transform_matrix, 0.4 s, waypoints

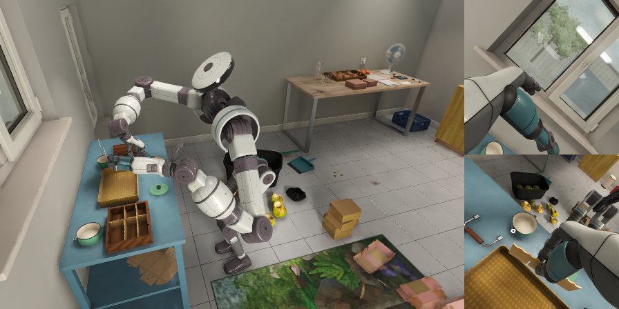R 579 -197 167, 28 -1 -96, -95 -17 -27, 0, tips 22 49 152, 29 67 154, 6 66 154. L 599 297 475, 47 -88 -10, -87 -44 -24, 119, tips 21 14 152, 30 -130 154, 6 -130 154. Base. Camera 577 1345 1078, -33 -79 -52, -92 38 1
right matrix: 0.164 -0.947 0.275 0.579 -0.985 -0.173 -0.008 -0.197 0.056 -0.270 -0.961 0.167; gripper: 0.000; thumb: 0.022 0.049 0.152; index: 0.029 0.067 0.154; middle: 0.006 0.066 0.154
left matrix: -0.166 -0.868 0.467 0.599 -0.196 -0.436 -0.879 0.297 0.967 -0.237 -0.098 0.475; gripper: 0.119; thumb: 0.021 0.014 0.152; index: 0.030 -0.130 0.154; middle: 0.006 -0.130 0.154
base: 0.000 0.000 0.000

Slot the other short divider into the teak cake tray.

right matrix: -0.276 -0.922 0.273 0.599 -0.958 0.288 0.002 -0.077 -0.080 -0.261 -0.962 0.167; thumb: 0.025 0.069 0.144; index: 0.029 0.054 0.148; middle: 0.006 0.058 0.150
left matrix: -0.163 -0.869 0.467 0.599 -0.195 -0.436 -0.879 0.297 0.967 -0.235 -0.098 0.475
base: 0.000 0.000 -0.001
